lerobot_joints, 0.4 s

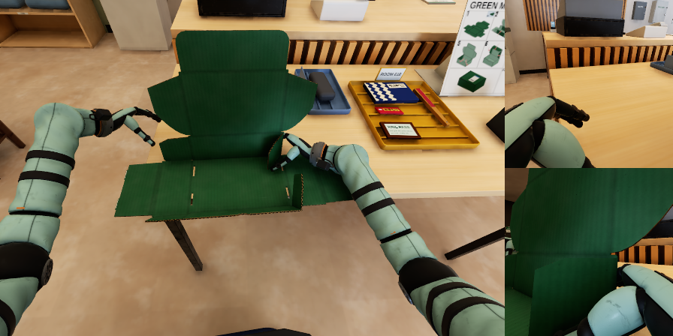R joints 34 27 -7 81 107 -56 1, 597 -133 797, 1 84 -54, 91 22 35, 78, tips 28 -4 104, 18 86 105, 3 86 105. L joints 55 26 1 63 85 -77 33, 689 176 833, -6 -72 -69, -100 8 0, 81, tips 13 11 103, 18 -88 105, 3 -90 105. Torso joints 167. Base. Head -8 39. Camera 190 -13 1274, 60 -11 -79, -14 -99 3
{"right_j1.pos": 34.2, "right_j2.pos": 27.0, "right_j3.pos": -6.6, "right_j4.pos": 81.1, "right_j5.pos": 107.3, "right_j6.pos": -56.3, "right_j7.pos": 0.9, "right_grip.pos": 96, "right_thumb_x.pos": 27.7, "right_thumb_y.pos": -4.2, "right_thumb_z.pos": 103.9, "right_index_x.pos": 17.7, "right_index_y.pos": 86.2, "right_index_z.pos": 105.2, "right_middle_x.pos": 3.2, "right_middle_y.pos": 86.1, "right_middle_z.pos": 104.9, "left_j1.pos": 55.0, "left_j2.pos": 25.8, "left_j3.pos": 1.0, "left_j4.pos": 63.0, "left_j5.pos": 85.0, "left_j6.pos": -76.7, "left_j7.pos": 33.4, "left_grip.pos": 100, "left_thumb_x.pos": 12.8, "left_thumb_y.pos": 10.8, "left_thumb_z.pos": 103.2, "left_index_x.pos": 17.7, "left_index_y.pos": -88.0, "left_index_z.pos": 104.6, "left_middle_x.pos": 3.1, "left_middle_y.pos": -89.6, "left_middle_z.pos": 105.0, "t1.pos": 167.5, "forward.pos": 0.0, "left.pos": 0.0, "turn_left.pos": 0.0, "pan.pos": -8.0, "tilt.pos": 39.5}

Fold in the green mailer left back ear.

{"right_j1.pos": 33.5, "right_j2.pos": 25.3, "right_j3.pos": -6.1, "right_j4.pos": 80.5, "right_j5.pos": 106.6, "right_j6.pos": -55.2, "right_j7.pos": -2.7, "right_grip.pos": 94, "right_thumb_x.pos": 5.9, "right_thumb_y.pos": -2.4, "right_thumb_z.pos": 103.4, "right_index_x.pos": 18.3, "right_index_y.pos": 85.9, "right_index_z.pos": 105.3, "right_middle_x.pos": 3.1, "right_middle_y.pos": 85.9, "right_middle_z.pos": 104.9, "left_j1.pos": 55.4, "left_j2.pos": 25.6, "left_j3.pos": 1.0, "left_j4.pos": 62.2, "left_j5.pos": 84.9, "left_j6.pos": -76.4, "left_j7.pos": 32.8, "left_grip.pos": 100, "left_thumb_x.pos": 12.8, "left_thumb_y.pos": 11.0, "left_thumb_z.pos": 103.7, "left_index_x.pos": 17.7, "left_index_y.pos": -89.3, "left_index_z.pos": 104.5, "left_middle_x.pos": 3.7, "left_middle_y.pos": -89.0, "left_middle_z.pos": 105.5, "t1.pos": 166.7, "forward.pos": 0.0, "left.pos": 0.1, "turn_left.pos": 0.0, "pan.pos": -7.9, "tilt.pos": 39.4}
